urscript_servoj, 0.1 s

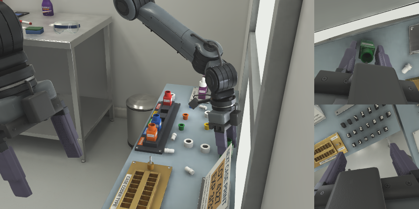R joints -19 -4 4 127 9 -87 -14, 380 -275 272, 34 0 -94, 0 -100 0, 94. L joints 15 13 -16 57 -26 -53 28, 507 246 40, 20 -4 -98, -16 -99 0, 41. Torso joints 758. Base. Camera 713 -544 586, -43 78 -46, 87 49 1
servoj([-0.3366, -0.0654, 0.0755, 2.2129, 0.1500, -1.5228, -0.2492]) # right
rq_move(0) # right
servoj([0.2593, 0.2246, -0.2819, 0.9970, -0.4568, -0.9309, 0.4942]) # left
rq_move(143) # left
set_torso([0.758])
set_base([0.000, 0.000, 0.0000])

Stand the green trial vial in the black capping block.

rq_move(188) # left
set_base([0.000, 0.000, 0.0001])
